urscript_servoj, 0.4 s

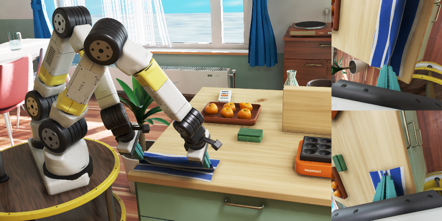R joints 55 25 22 123 37 28 -23, 522 -318 54, 40 38 -83, -61 -56 -55, 2. L joints -66 37 2 124 -47 54 60, 347 -131 55, 41 39 -83, -60 -57 -56, 2. Camera -136 -1561 812, 36 86 -36, 91 -41 -8
servoj([0.9664, 0.4307, 0.3870, 2.1383, 0.6511, 0.4849, -0.4006]) # right
rq_move(250) # right
servoj([-1.1512, 0.6440, 0.0374, 2.1622, -0.8233, 0.9345, 1.0393]) # left
rq_move(250) # left

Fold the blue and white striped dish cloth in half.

servoj([1.1099, 0.5301, 0.4676, 2.1515, 0.7402, 0.4527, -0.6011]) # right
rq_move(255) # right
servoj([-1.2169, 0.7521, 0.0217, 2.1337, -0.8533, 0.9380, 1.1418]) # left
rq_move(253) # left
